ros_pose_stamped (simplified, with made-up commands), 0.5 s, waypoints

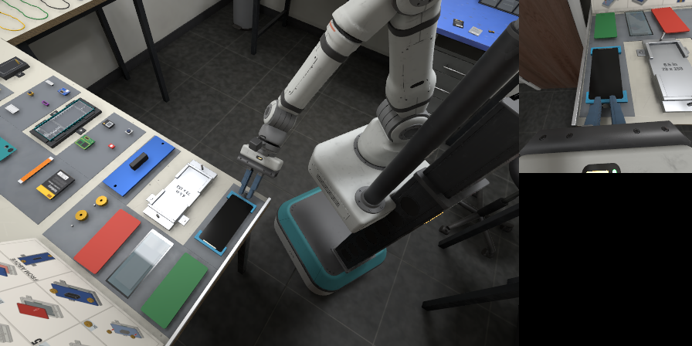R 88 482 31, -39 60 -69, 84 55 0, 15. Base. Camera -217 654 700, 44 -30 -85, -46 -88 7
pose: {position: {x: 0.0877, y: 0.4821, z: 0.0309}, orientation: {x: -0.438, y: -0.809, z: -0.187, w: 0.345}}
gripper: {position: 0.0154}
base: {forward: 0.0000, left: 0.0000, turn_left: 0.000}

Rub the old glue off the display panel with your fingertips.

pose: {position: {x: 0.0903, y: 0.4776, z: 0.0163}, orientation: {x: -0.457, y: -0.798, z: -0.195, w: 0.341}}
gripper: {position: 0.0130}
base: {forward: 0.0010, left: 0.0000, turn_left: 0.000}
